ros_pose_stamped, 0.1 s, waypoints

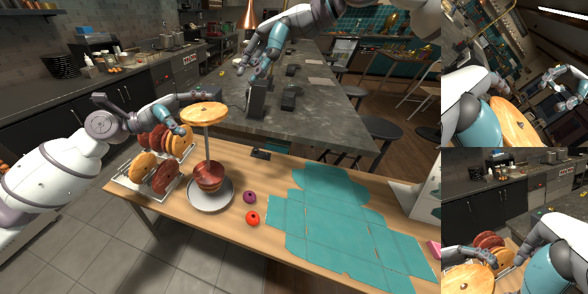R 661 -20 499, -25 52 -82, 91 43 0, 28, tips 21 24 153, 22 92 155, 8 54 93. L 603 108 407, -25 -97 -1, -97 25 -8, 119, tips 21 28 143, 30 -144 144, 6 -147 144. Base. Head 6 41. Camera 222 7 623, 75 8 -66, 10 -99 0
right_pose: {position: {x: 0.6608, y: -0.0198, z: 0.4991}, orientation: {x: -0.511, y: -0.805, z: -0.161, w: 0.255}}
right_gripper: {position: 0.0282}
right_thumb: {thumb_x: 0.0212, thumb_y: 0.0245, thumb_z: 0.1533}
right_index: {index_x: 0.0217, index_y: 0.0920, index_z: 0.1545}
right_middle: {middle_x: 0.0085, middle_y: 0.0541, middle_z: 0.0928}
left_pose: {position: {x: 0.6034, y: 0.1082, z: 0.4065}, orientation: {x: 0.412, y: -0.577, z: 0.454, w: 0.539}}
left_gripper: {position: 0.1190}
left_thumb: {thumb_x: 0.0215, thumb_y: 0.0282, thumb_z: 0.1430}
left_index: {index_x: 0.0298, index_y: -0.1445, index_z: 0.1443}
left_middle: {middle_x: 0.0058, middle_y: -0.1471, middle_z: 0.1438}
base: {forward: 0.0000, left: 0.0000, turn_left: 0.000}
head: {pan: 0.101, tilt: 0.720}

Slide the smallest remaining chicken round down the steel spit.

right_pose: {position: {x: 0.6244, y: 0.0623, z: 0.4746}, orientation: {x: -0.512, y: -0.805, z: -0.161, w: 0.255}}
right_gripper: {position: 0.0160}
right_thumb: {thumb_x: 0.0216, thumb_y: 0.0312, thumb_z: 0.1527}
right_index: {index_x: 0.0223, index_y: 0.0848, index_z: 0.1540}
right_middle: {middle_x: 0.0085, middle_y: 0.0541, middle_z: 0.0913}
left_pose: {position: {x: 0.6246, y: 0.1573, z: 0.3993}, orientation: {x: 0.448, y: -0.627, z: 0.411, w: 0.488}}
left_gripper: {position: 0.1182}
left_thumb: {thumb_x: 0.0214, thumb_y: 0.0321, thumb_z: 0.1411}
left_index: {index_x: 0.0298, index_y: -0.1476, index_z: 0.1417}
left_middle: {middle_x: 0.0058, middle_y: -0.1476, middle_z: 0.1435}
base: {forward: 0.0001, left: -0.0001, turn_left: 0.000}
head: {pan: 0.103, tilt: 0.720}
